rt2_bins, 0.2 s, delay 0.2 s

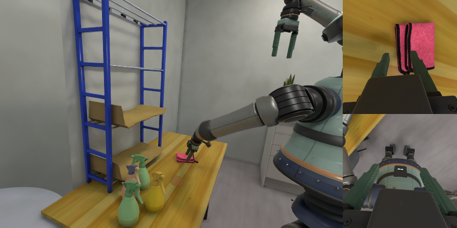R 284 16 1425, 0 0 -100, 0 -100 0, 80. L 621 261 795, 45 9 -89, 86 -29 41, 40. Camera -319 743 1313, 91 -34 -22, -34 -94 6

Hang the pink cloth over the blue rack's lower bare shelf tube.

0 128 128 128 128 128 128 0 137 125 121 125 117 128 128
